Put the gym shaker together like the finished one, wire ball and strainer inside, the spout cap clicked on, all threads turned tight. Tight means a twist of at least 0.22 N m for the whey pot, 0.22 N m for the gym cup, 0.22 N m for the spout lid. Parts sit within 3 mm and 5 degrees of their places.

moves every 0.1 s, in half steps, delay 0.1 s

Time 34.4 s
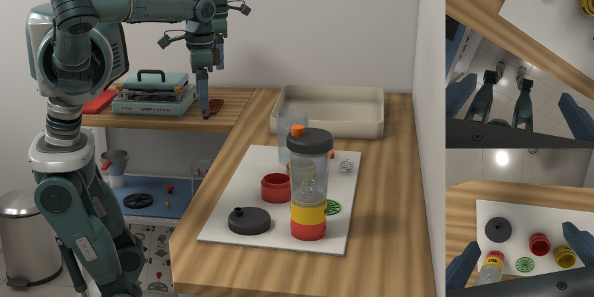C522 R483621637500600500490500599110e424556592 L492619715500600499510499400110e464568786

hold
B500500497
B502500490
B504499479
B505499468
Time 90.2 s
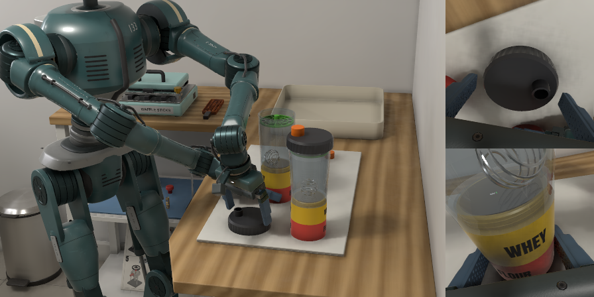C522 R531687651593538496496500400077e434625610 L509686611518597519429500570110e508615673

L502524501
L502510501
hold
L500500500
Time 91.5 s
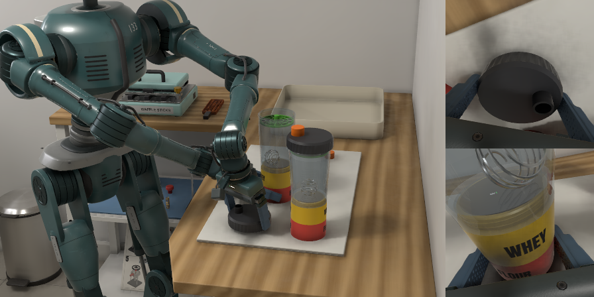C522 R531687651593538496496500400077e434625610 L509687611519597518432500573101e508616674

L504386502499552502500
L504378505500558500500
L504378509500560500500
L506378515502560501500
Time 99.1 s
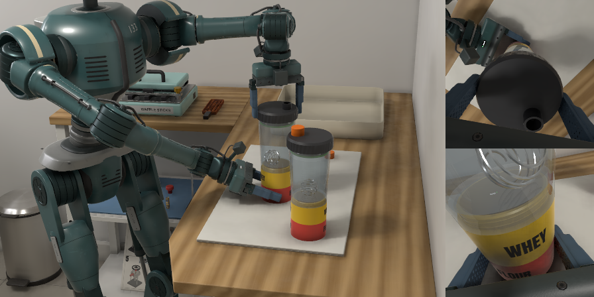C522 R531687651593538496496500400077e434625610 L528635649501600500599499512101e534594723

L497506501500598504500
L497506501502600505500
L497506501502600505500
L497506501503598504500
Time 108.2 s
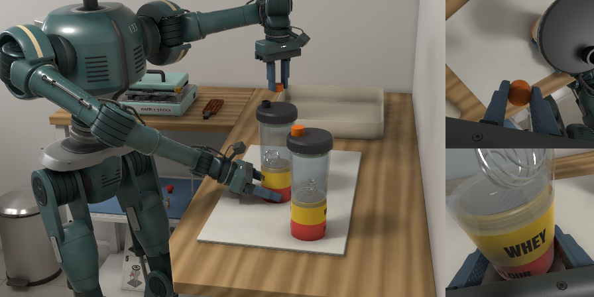C522 R531687651593538496496500400077e434625610 L530625671500600500413500451028e532588744

L460468401
L474500431
L487522466
L499524490
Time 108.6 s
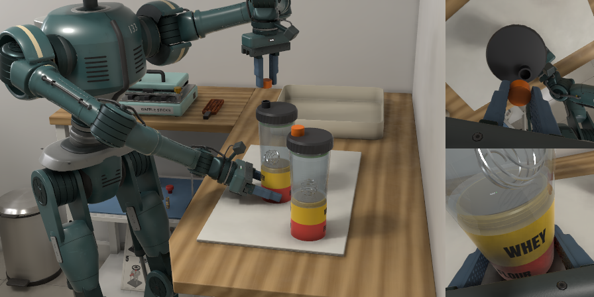C522 R531687651593538496496500400077e434625610 L522618652500600501413501451028e532582724

hold
L500500500
hold
L500502500
L504512497
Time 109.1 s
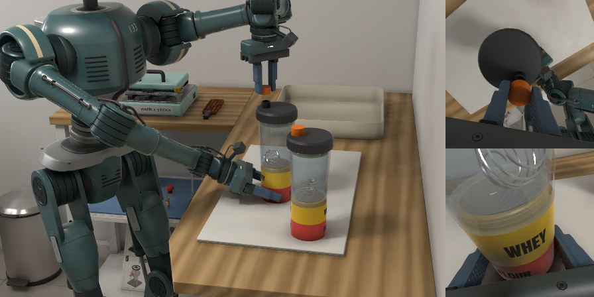C522 R531687651593538496496500400077e434625610 L521621650500600500413500451028e532583723

L505524496
L505526496
L503524499
L500522500
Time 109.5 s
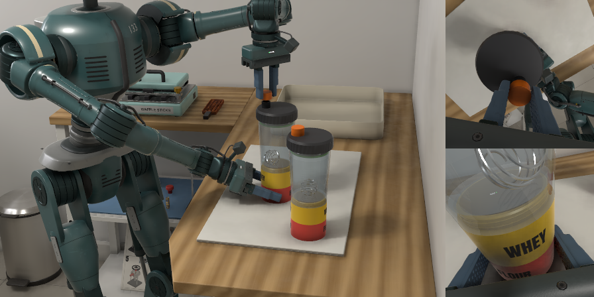C522 R531687651593538496496500400077e434625610 L522624650500600500413500451028e533585723

L500522500
L500528500
L500534500
L502534501
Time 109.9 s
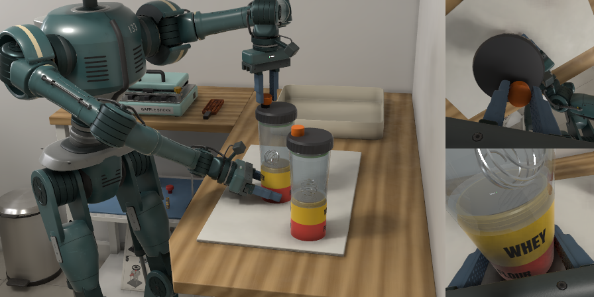C522 R531687651593537496496500400077e434625610 L522627650500600500413500451028e533586723

L499534502
L502536501
hold
L502534501
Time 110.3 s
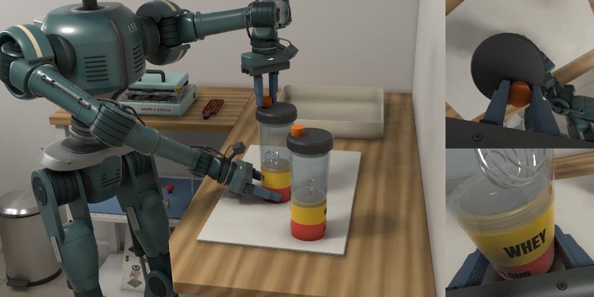C522 R531687651593538496496500400077e434625610 L522628650502600498413500451028e533587724

hold
hold
L502526501
L502526501
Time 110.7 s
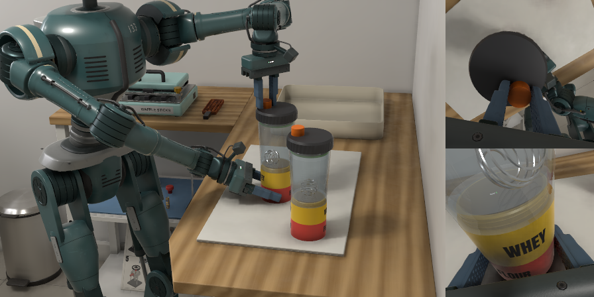C522 R531687651593538497496501400077e434625610 L522630650501600499413500451028e533588724

L502528501
L503530499
hold
hold
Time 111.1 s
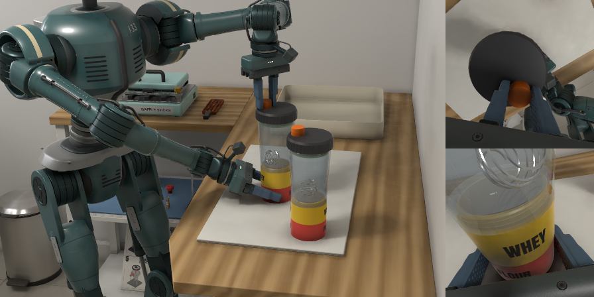C522 R531687651593537497496501400077e434625610 L522630650501600499413500451028e533588724

L503524499
L503520499
L503512499
L503504499
L503500499
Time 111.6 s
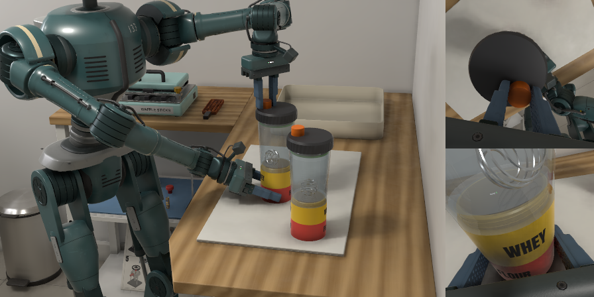C522 R530687651593538496496501400077e434625610 L522630650501600499413500451028e533588724

L503496499
L500494500
hold
hold
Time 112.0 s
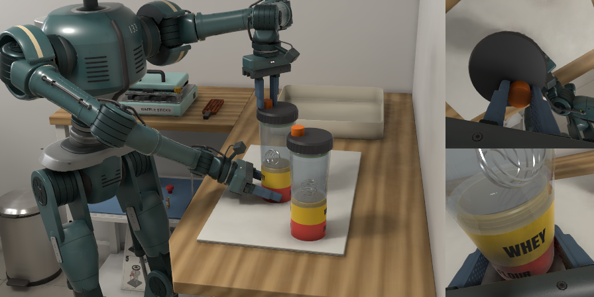C522 R531687651593538497496501400077e434625610 L522630650500600499413500451028e533588724

hold
R500504500497500501523 L500498500500500500522
hold
hold
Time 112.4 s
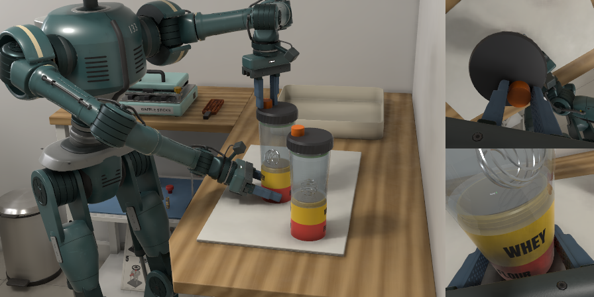C522 R531687651593538496496500400082e434625610 L522629650501600499413500451035e533587724

R500500500500500500500 L499500502502500501500
hold
hold
R496498500 L500498500
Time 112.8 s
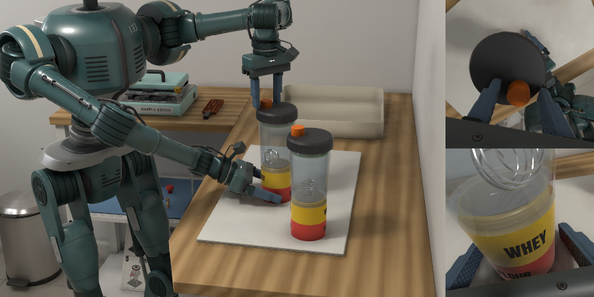C522 R531687651593538496496500400100e434625610 L522629650500600500413500451050e533587724

R482492499 L500480500e497482501
R465482501 L499456502e496474500
R449470502 L490436510
R440462502 L478432524
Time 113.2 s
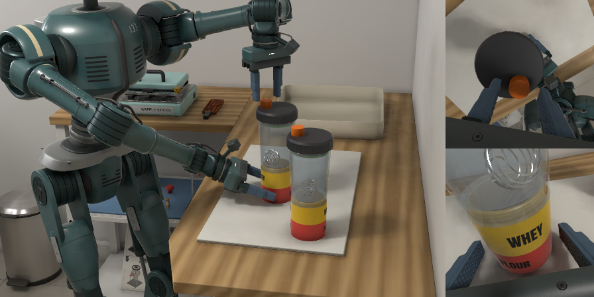C522 R526684651592538496496500400100e433623607 L522623650500600500413500451050e533584724

R438456501 L466444541e495472529
R439454503 L459462550e493468542
R444454503 L464478544e493476537
R448458504 L475488530
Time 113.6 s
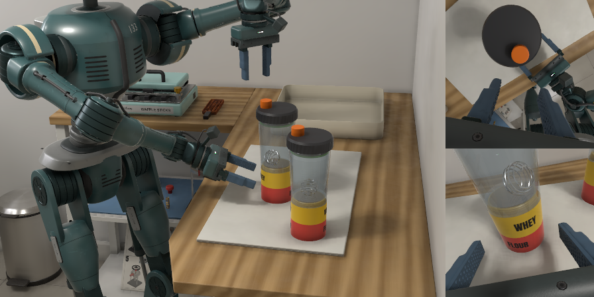C522 R513675652592538496496500400100e429617599 L515613659500600499413500451050e531579729

R462468500 L488496514
R475480500
R488490500
hold
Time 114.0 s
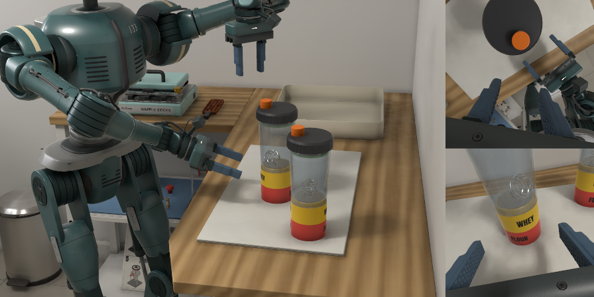C522 R505669652593538496496500400100e425613595 L512612661500600500413500451050e531577732

hold
R500502500
hold
hold
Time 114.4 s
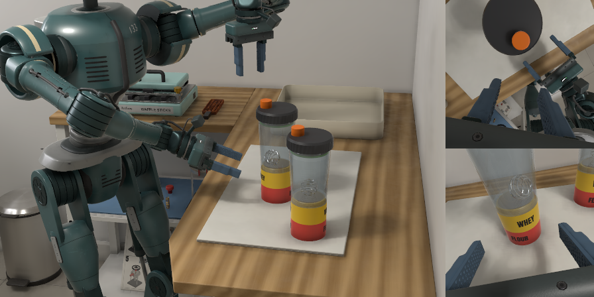C522 R505669652593538496496500400100e425613594 L513612661500600500413500451050e531577732

hold
hold
hold
hold
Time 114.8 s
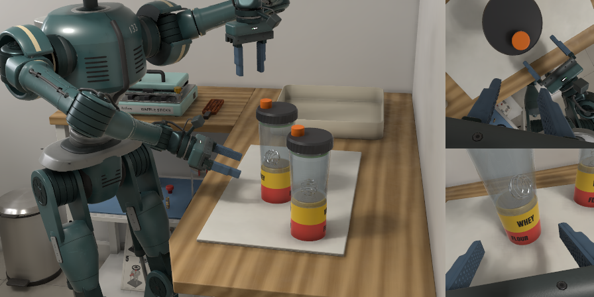C522 R505669652593538496496500400100e425613594 L513612661500600500413500451050e531577732

done
